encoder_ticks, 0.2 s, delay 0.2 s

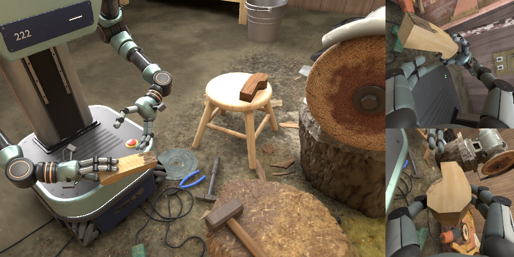R joints -41 -2 102 92 -53 -91, 280 -43 336, 56 79 -25, 46 -5 89, 67, tips 0 -43 145, 12 41 146, -12 41 146. L joints -41 11 110 92 -66 48, 235 68 375, 28 -93 -25, -34 -34 88, 92, tips 0 55 146, 12 -54 146, -12 -54 147. Torso joints 284. Camera 849 -280 950, -53 55 -64, 75 66 -5
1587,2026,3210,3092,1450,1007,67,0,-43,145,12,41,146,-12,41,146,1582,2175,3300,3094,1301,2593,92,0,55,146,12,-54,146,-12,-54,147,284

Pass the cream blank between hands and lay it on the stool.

1597,2004,3199,3127,1456,897,53,0,-18,140,12,17,142,-12,17,142,1578,2155,3271,3145,1341,2710,93,0,55,146,12,-54,146,-12,-55,147,284
